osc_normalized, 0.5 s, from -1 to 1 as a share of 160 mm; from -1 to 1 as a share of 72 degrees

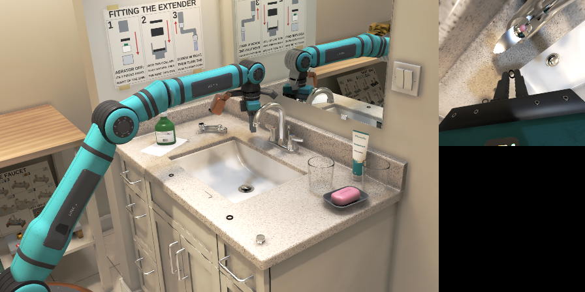R 693 689 55, 0 0 -100, 30 -95 0, 13. Base. Camera 927 -971 733, -20 89 -41, 98 19 -6

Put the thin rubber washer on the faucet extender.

[-0.584, 0.181, 0.151, 0.036, -0.004, -0.062, 0.79, 0.000, 0.000, 0.000]
